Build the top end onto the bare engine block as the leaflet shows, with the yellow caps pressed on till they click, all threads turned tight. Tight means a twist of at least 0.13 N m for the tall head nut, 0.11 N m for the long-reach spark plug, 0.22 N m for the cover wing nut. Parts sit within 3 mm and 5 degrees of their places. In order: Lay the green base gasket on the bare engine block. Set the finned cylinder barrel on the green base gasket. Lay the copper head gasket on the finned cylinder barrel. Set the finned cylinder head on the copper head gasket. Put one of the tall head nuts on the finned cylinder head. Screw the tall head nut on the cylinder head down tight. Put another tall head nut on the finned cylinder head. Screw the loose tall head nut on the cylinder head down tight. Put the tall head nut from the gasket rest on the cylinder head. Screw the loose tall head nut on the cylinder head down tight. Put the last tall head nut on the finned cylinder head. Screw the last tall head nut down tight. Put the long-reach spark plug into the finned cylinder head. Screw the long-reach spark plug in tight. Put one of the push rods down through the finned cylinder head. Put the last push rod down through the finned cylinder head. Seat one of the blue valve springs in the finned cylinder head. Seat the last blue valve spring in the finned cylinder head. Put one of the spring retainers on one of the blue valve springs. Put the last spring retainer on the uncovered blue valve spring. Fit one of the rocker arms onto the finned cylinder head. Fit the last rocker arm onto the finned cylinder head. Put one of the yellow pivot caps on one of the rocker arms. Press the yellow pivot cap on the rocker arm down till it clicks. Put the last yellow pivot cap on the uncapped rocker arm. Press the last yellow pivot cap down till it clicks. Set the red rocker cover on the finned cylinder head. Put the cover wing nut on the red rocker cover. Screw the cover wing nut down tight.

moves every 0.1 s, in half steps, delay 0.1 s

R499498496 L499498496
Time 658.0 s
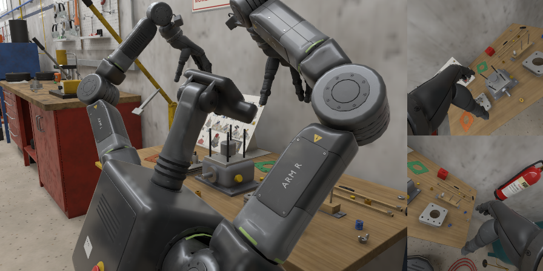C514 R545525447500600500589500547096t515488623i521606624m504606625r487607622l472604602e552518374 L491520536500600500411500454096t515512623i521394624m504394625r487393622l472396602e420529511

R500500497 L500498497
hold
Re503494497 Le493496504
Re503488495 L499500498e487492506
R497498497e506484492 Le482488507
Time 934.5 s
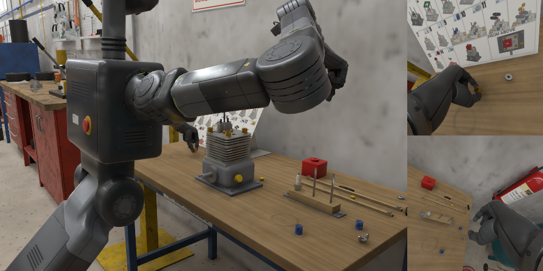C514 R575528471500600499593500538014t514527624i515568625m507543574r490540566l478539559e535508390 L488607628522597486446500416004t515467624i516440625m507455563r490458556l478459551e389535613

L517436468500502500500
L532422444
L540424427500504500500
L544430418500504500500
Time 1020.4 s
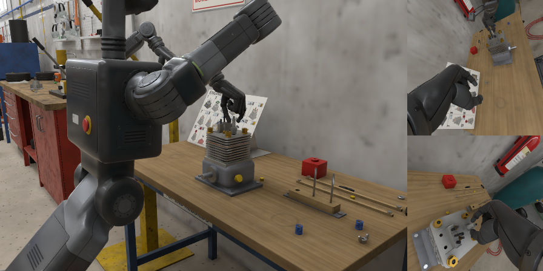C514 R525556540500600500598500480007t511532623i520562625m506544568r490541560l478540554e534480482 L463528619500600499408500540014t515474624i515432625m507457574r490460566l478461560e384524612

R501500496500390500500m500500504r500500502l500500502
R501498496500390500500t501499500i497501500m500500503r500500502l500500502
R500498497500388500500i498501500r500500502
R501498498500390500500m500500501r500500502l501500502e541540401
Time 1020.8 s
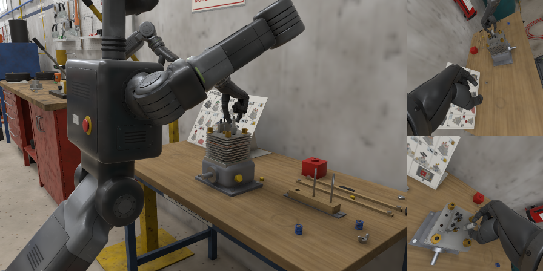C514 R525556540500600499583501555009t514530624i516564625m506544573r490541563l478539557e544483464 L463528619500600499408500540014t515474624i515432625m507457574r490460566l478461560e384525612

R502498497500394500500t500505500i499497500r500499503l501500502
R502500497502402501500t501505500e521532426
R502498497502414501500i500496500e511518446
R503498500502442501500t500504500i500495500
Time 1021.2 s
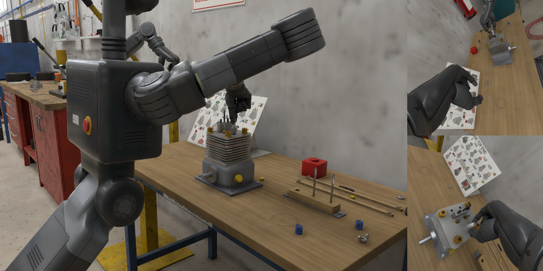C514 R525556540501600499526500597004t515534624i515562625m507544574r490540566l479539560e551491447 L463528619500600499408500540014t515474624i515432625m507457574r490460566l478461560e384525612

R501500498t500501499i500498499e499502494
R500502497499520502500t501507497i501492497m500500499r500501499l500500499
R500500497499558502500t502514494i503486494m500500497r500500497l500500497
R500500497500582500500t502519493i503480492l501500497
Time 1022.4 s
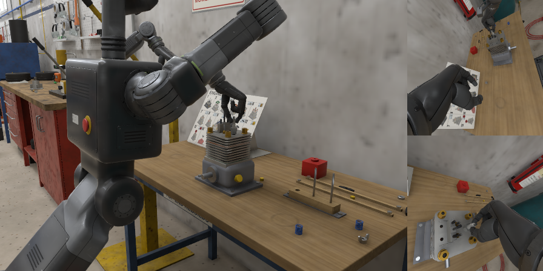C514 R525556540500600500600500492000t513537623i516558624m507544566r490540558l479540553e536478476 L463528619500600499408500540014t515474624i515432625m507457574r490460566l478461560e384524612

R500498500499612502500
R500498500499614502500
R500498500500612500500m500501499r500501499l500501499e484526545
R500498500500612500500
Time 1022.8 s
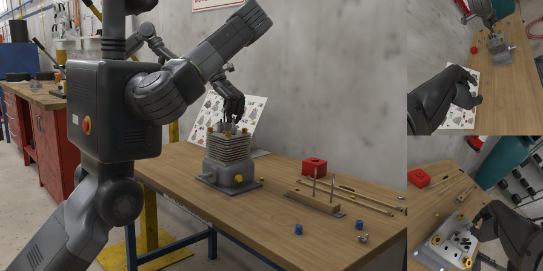C514 R525556540500600500564500424000t513537623i516558624m507544563r490541557l478541552e530481489 L463528619500600499408500540014t515474624i515432625m507457574r490460566l478461560e384525612

R501498498502612501500
R501498498502604501500t506518493r499502499
R501498498500566503500
R501498498
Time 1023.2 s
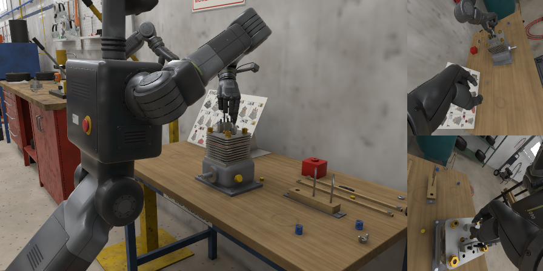C514 R525556540501600500494500400000t513537623i516558624m507545563r490543556l478542551e530487493 L463528619500600499408500540014t515474624i515432625m507457574r490460566l478461560e384525612

hold
hold
R501498498t506514495i502487495
Rt503507498i501493498
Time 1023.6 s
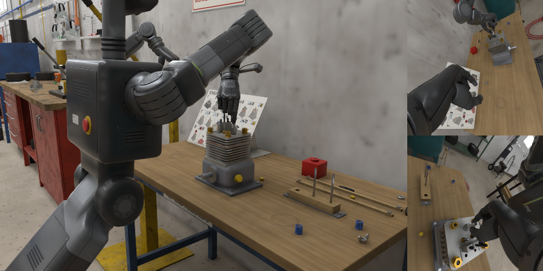C514 R525556540500600500493500400000t513537623i516558624m507545563r490543556l478542551e531488493 L463528619500600499408500540014t515474624i515432625m507457574r490460566l478461560e384524612

R501496498500494500500t499500500i500499500
R500496497500458500500t500499500i500501500
R500496497500416500500t500498500i500501500
R498496496500392500500t501498500i500501500
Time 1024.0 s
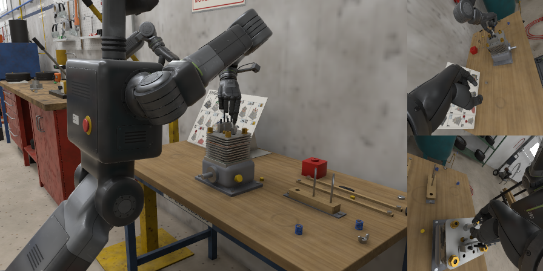C514 R525556540500600500511500401002t513536623i516560625m507545563r490543556l478542551e530487493 L463528619500600499408500540014t515474624i515432625m507457574r490460566l478461560e384525612

R498496496500390500500
R498498496500390500500i500501499
R499498494502390501500t500498500m500500501r500499501l500500501e512472457
R501498496502388501500t501497500i500501500m500499505r500498504l500498504
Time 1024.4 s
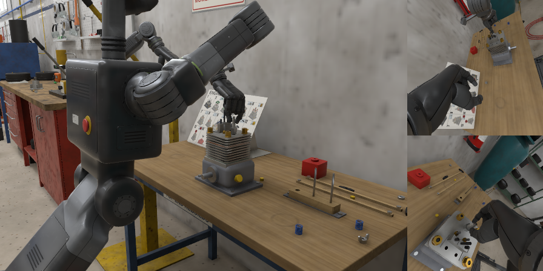C514 R525556540500600500578500437004t513534623i516561624m507545563r490543556l478542551e531483489 L463528619500600499408500540014t515474624i515432625m507457574r490460566l478461560e384524612

R501498496500388500500t501497501i499502501m500499504l500499503e538494436
R500498497500388500500t501497501m499499507r500498506l501498505
R501498496500390500500t501498501m499500504r500500504l501500503
R501498496500388500500i500501500m499501504r500500504l500501503
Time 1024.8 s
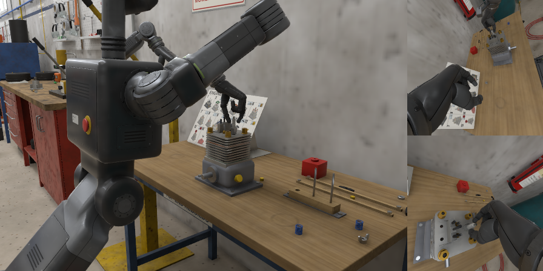C514 R525556540499600499599501511008t514530624i515564625m506543569r490541561l478540556e538481476 L463528619500600499408500540014t515474624i515432625m507457574r490460566l478461560e384524612

R501498496500390500500m500500502r500500502l500500502
R500498497502390501500m500500502r500500502e543538400
R501498498502390501500t500503500i500498500m500500503r500499502l501499502
R502500497502400501500t500505500i500496500m500500503e522530421
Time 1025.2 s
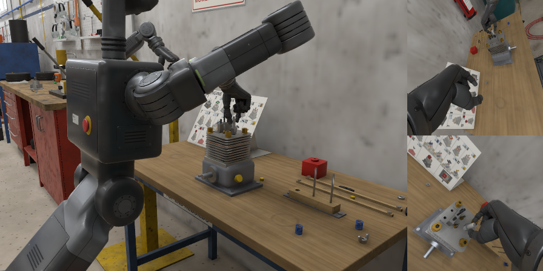C514 R525556540500600499562501578010t515530624i515565625m506544572r490541564l478540558e548486456 L463528619500600499408500539014t515474624i515432625m507457574r490460566l478461560e384524612

R502498497502408501500t500505500i500496500m500500502
R503498500502430501500t500505500i500495500e506514465
R503500500502462501500t500501500i500499500
R501500498500502500500t501505498i501494498m500500499l500500499
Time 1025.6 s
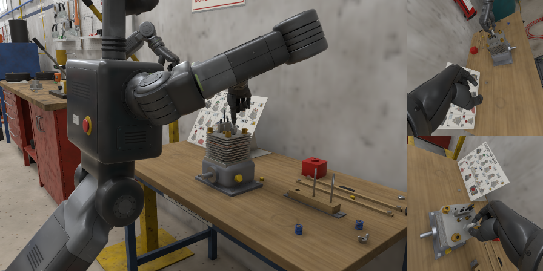C514 R525556540500600500510500600002t515535625i515560626m506544574r490540566l479539559e551492444 L463528619500600499408500539014t515474624i515432625m507457574r490460566l478461560e384525612

R500500497500544500500t501514495i502487495m500500497r500501498l500500498
R498500496500572500500t502519493i503483493r500500497l501500497
R498498496500590500500t502519493i503483493m500500497r500500497e473454560
R500498497500602500500t504519493i503482493m500500497r500500497l501501498
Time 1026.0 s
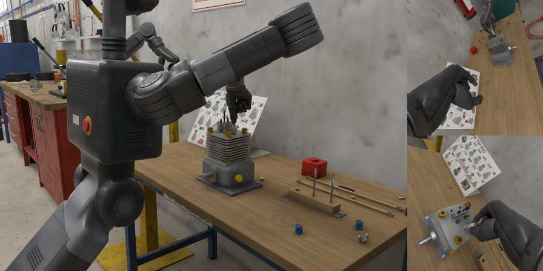C514 R525557540499600499541501591000t514537624i516558625m506544572r490540563l479539557e549488447 L463528619500600499408500539014t515474624i515432625m507457574r490460566l478461560e384525612

R500498497500610500500t504519492i503481492m500500497r500500497l501500498
R500498497501612498500t504517493i503484493m500500497l500500498e449460604
R498498499500612500500t505519492i504482492m500500497r500500497l500500498
R498498499498614499500t505520492m500500497l500500498
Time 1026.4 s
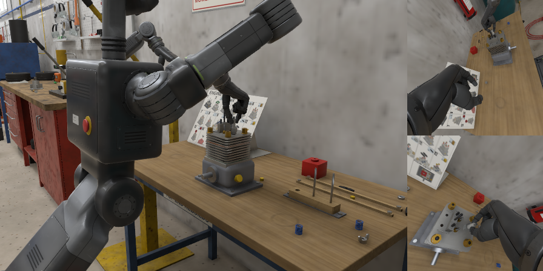C514 R525557540499600500592500538000t514537623i516558624m506544568r490540560l479540555e542480464 L463528619500600499408500540014t515474624i515432625m507457574r490460566l478461560e384525612

R498498499500614500500t505517493i502485494m500500497r500501497l500501498
R500498500500612500500t506519492i499482492m500500497l500501498e457506580
R500498500500612500500t508519492
R498498499500610500500t508520492i502483493m500501498r500501499l500501499
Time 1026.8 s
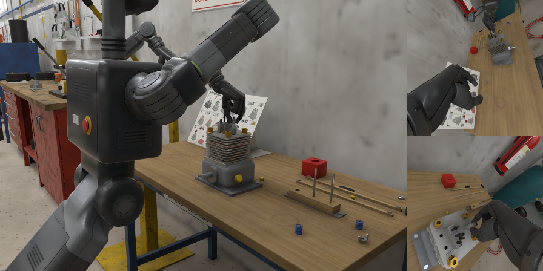C514 R525557540500600500588500452000t513537623i516558624m506544564r490541557l478541552e531479485 L463528619500600499408500540014t515474624i515432625m507457574r490460566l478461560e384524612

R500498497500612500500l500501499
R501498498500612500500
R501498498500612500500r500501499
R501498498501608498500
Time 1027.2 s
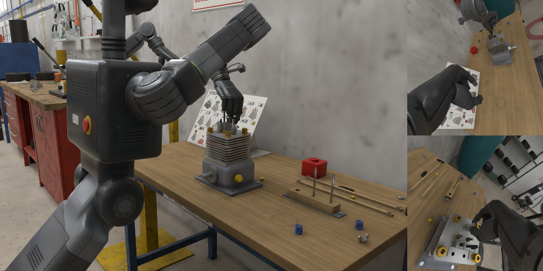C514 R525557540500600500537500407000t514537623i516558624m506545563r490542557l478542551e529484492 L463528619500600499408500540014t515474624i515432625m507457574r490460566l478461560e384524612

R501498498501580498500e502512507
R501498498502538501500
hold
Rt505519493r499501500
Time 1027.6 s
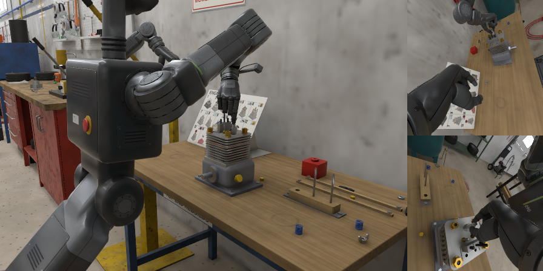C514 R525557540500600500492500400000t515537623i516558624m506545563r490542556l478542551e530487494 L463528619500600499408500540014t515474624i515432625m507457574r490460566l478461560e384524612

Rt505512496i502489496
Rt503506498i501494498r500501500
R501496498t501502500i500498500r501500500
R500496497500486500500t500499500i500500499r501499500
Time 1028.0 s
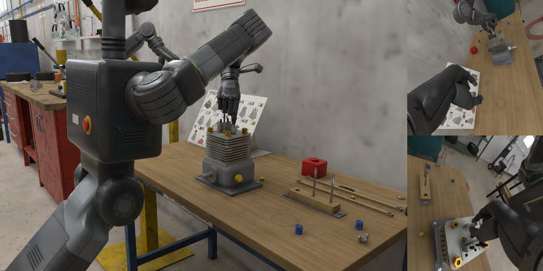C514 R525557541499600500492500400000t515537623i516559625m506545563r490543556l478542551e530487493 L463528619500600499408500539014t515474624i515432625m507457574r490460566l478461560e384524612

R501496496501448498500t500499500i500501500r500499500
R498496496501410498500t500498499
R498496496500392500500t500498500i500502500
R498498496500388500500t500498500
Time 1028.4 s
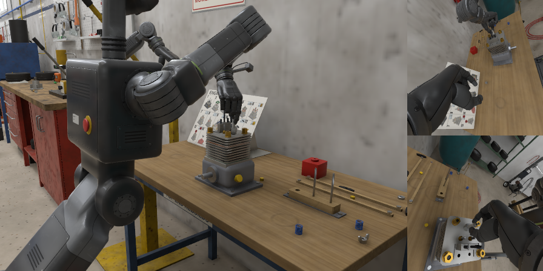C514 R525556541500600501534501406003t515535623i516561625m506545563r490542556l478542551e530485493 L463528619500600499408500540014t515474624i515432625m507457574r490460566l478461560e384524612

R501498496500390500500
R501498496500390500500t500497500m500498503r500499504l500498504
R501498496500390500500t500496501i499501501m500499504l500499503
R498498496500388500500m500499508r500499507l501498506e539498434
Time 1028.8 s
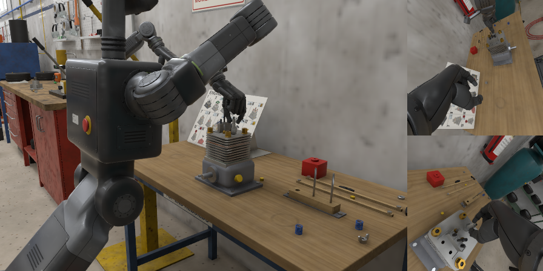C514 R525556540499600500591501458006t515532624i516563625m506544564r490541558l478541553e532481486 L463528619500600499408500540014t515474624i515432625m507457574r490460566l478461560e384524612

R498498496500390500500i500501500l501500503
R500498497500390500500m500500503r500499504l500500503
R502498497500390500500m500500502r500500502l500500502
R501498496502390501500m500500502r500500502e545528399
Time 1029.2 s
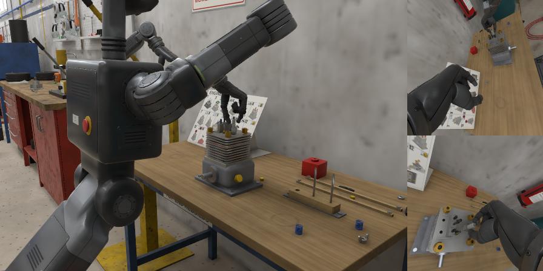C514 R525556540500600499594501535009t514529625i516564625m507543571r490540564l478540557e541482471 L463528619500600499408500540014t515474624i515432625m507457574r490460566l478461560e384525612

R501498496502390501500
R502498497500392500500t501505500i500498501m500500503l501499501
R502500497500400500500t501506500i500497501e522530424
R501498498502410501500t500506500i500495500
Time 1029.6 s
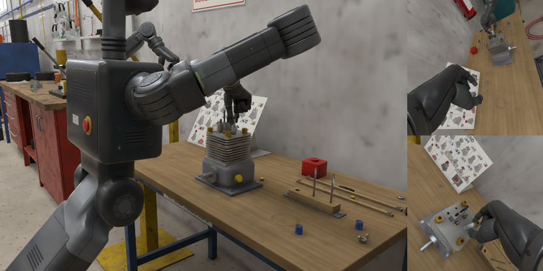C514 R525556540500600499544501590007t515532625i515564626m507543574r490540566l479539559e550489451 L463528619500600499408500540014t515474624i515432625m507457574r490460566l478461560e384525612

R503498500502434501500t500502499i500497499e505510466
R503500500502468501500t500507498i501491498m500500499r500500499
R501500498500512500500t502515495i503484495m500500497r500500497l500500498
R500500497500552500500t502522492i504478491
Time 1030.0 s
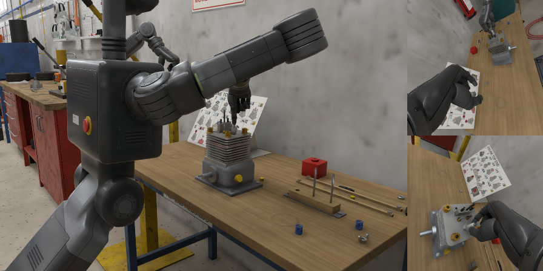C514 R525556540500600500508500600000t515536624i516559625m507543574r490540565l479539559e551492444 L463528619500600499408500539014t515474624i515432625m507457574r490460566l478461560e384525612

R498500496500576500500m500500497r500500497l501500497
R498500496500592500500t503519493i503481492m500500497r500500497
R498500496500604500500t504517493i503483493m500500497l501501497e464452585
R500500497500610500500t504516494i502484494m500500497r500500497
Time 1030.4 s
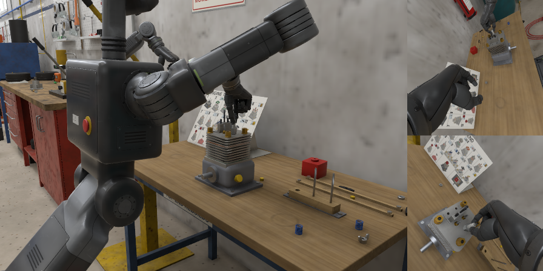C514 R525557540499600499559501580000t513537624i517558625m507543570r491540562l480539556e548486451 L463528619500600499408500539014t515474624i515432625m507457574r490460566l478461560e384525612

R498500499500612500500t505514495i501486495m500500497l500500498
R498500499498614499500m500500497r499500497l500500498e447474605
R498500499498614499500t505514495i502487495m500500497
R498500499498612499500t504513496m500500497r499501498l500501498
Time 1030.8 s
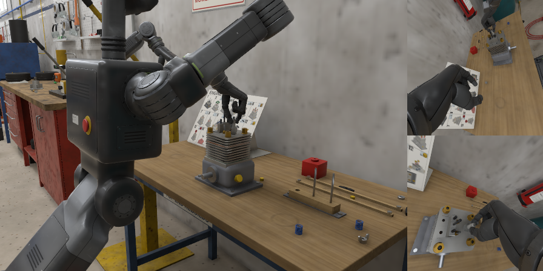C514 R525557540499600500599501515000t514537624i517558625m507543566r490540558l479540553e539478471 L463528619500600499408500540014t515474624i515432625m507457574r490460566l478461560e384525612

R498500499500612500500t505513496i501488496
R498500499500614500500m500501498l500501499e467516568
R500500500499612502500r500501499l500501499
R500500500499614502500t505512496i501489496m500501499
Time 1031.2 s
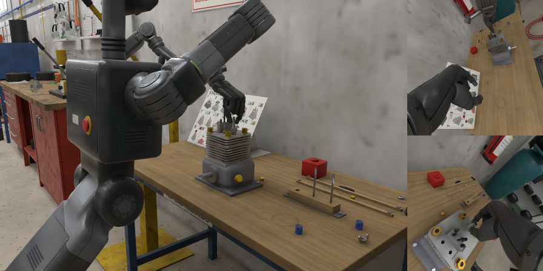C514 R525557540500600500580500441000t514537624i516558625m507544563r490541557l479541552e531480486 L463528619500600499408500540014t515474624i515432625m507457574r490460566l478461560e384524612

R500500500502612501500r500502499
R501500498502612501500t505510497i502490497
R501500498500606503500
R501500498500574503500t504510497e502512507
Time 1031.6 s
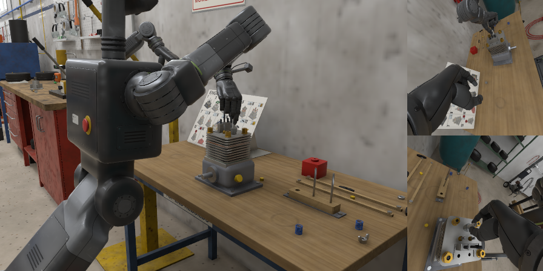C514 R525557540501600500515500401000t515537624i516558626m507545563r490543556l478541551e530485493 L463528619500600499408500540014t515474624i515432625m507457574r490460566l478461560e384524612

hold
Rt504509497i501491497
hold
Rt504508498i501492497
